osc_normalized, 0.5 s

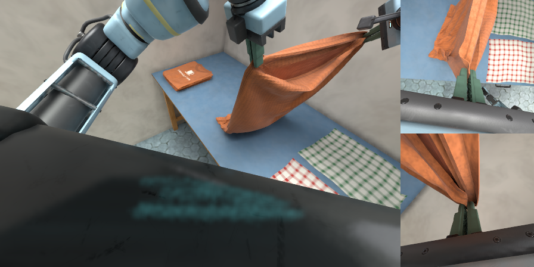R 691 -380 1268, 79 -16 -59, 59 45 67, 4. L 438 -32 1272, 27 -37 -89, -78 -63 3, 4. Base. Head 14 54. Camera 78 18 1433, 56 14 -81, 25 -97 0

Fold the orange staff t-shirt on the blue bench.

[-0.022, -0.080, 0.446, 0.123, -0.280, -0.150, 0.88, -0.009, -0.021, 0.440, -0.120, -0.061, -0.081, 0.87, 0.000, 0.000, 0.000, 0.000, 0.000]
